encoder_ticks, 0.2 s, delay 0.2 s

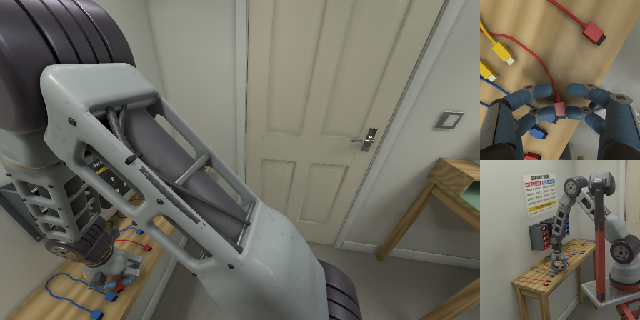R joints -31 37 119 -16 20 162, 711 234 835, 11 -5 -99, -43 -90 -1, 19, tips 18 -18 131, 18 18 131, -18 15 128, -18 -15 128. Torso joints 419. Base. Camera 277 132 1414, 65 -56 -51, -65 -76 0
1693,2469,3407,1864,2278,3889,19,18,-18,131,18,18,131,-18,15,128,-18,-15,128,419,0,0,2048

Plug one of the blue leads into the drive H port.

1693,2437,3407,1886,2309,3867,19,18,-18,131,18,18,131,-18,17,130,-18,-17,130,419,0,0,2048
